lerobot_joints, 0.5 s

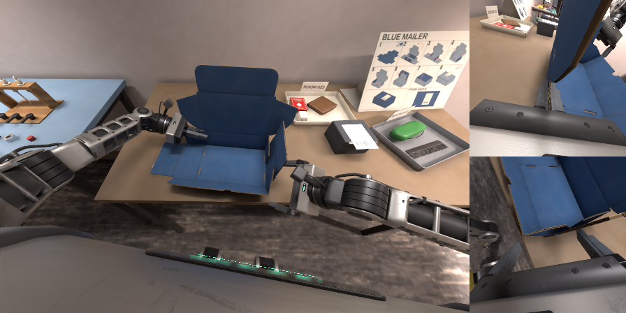R joints 37 60 -75 137 31 -47 170, 327 -83 863, 40 56 -73, 90 -10 41, 110. L joints 38 45 -51 65 135 -70 80, 484 184 857, 7 -95 -32, -100 -8 1, 3. Torso joints 423. Base. Head 9 55. Camera 111 11 1285, 57 9 -82, 16 -99 0
{"right_j1.pos": 36.6, "right_j2.pos": 60.0, "right_j3.pos": -74.9, "right_j4.pos": 136.6, "right_j5.pos": 30.8, "right_j6.pos": -46.6, "right_j7.pos": 170.3, "right_grip.pos": 100, "left_j1.pos": 38.4, "left_j2.pos": 45.1, "left_j3.pos": -51.1, "left_j4.pos": 65.4, "left_j5.pos": 135.5, "left_j6.pos": -69.7, "left_j7.pos": 80.4, "left_grip.pos": 2, "t1.pos": 422.6, "forward.pos": 0.0, "left.pos": 0.0, "turn_left.pos": 0.0, "pan.pos": 9.0, "tilt.pos": 54.9}

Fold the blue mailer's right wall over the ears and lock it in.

{"right_j1.pos": 27.8, "right_j2.pos": 42.7, "right_j3.pos": -57.1, "right_j4.pos": 132.6, "right_j5.pos": 28.8, "right_j6.pos": -71.9, "right_j7.pos": 168.4, "right_grip.pos": 100, "left_j1.pos": 39.4, "left_j2.pos": 44.1, "left_j3.pos": -51.4, "left_j4.pos": 63.6, "left_j5.pos": 134.7, "left_j6.pos": -69.6, "left_j7.pos": 80.2, "left_grip.pos": 0, "t1.pos": 423.2, "forward.pos": 0.1, "left.pos": 0.0, "turn_left.pos": 0.0, "pan.pos": 9.0, "tilt.pos": 54.8}
